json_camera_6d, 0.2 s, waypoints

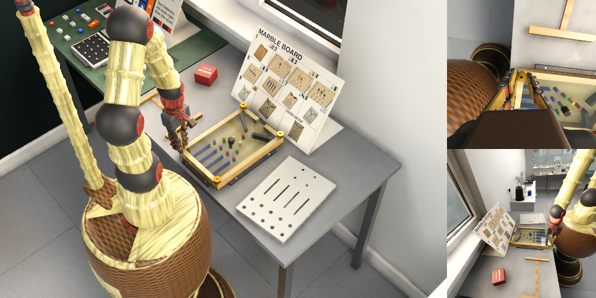R -151 -18 1885, 6 63 77, 64 -62 46, 23. Camera 1499, -5 -64 -77
{"arm": {"position": [-0.151, -0.018, 1.885], "rotation": [-0.766, -0.468, 0.441, 0.641, -0.616, 0.458], "gripper": 0.023}}

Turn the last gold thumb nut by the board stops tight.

{"arm": {"position": [-0.151, -0.019, 1.886], "rotation": [-0.351, -0.714, 0.606, 0.935, -0.302, 0.186], "gripper": 0.018}}
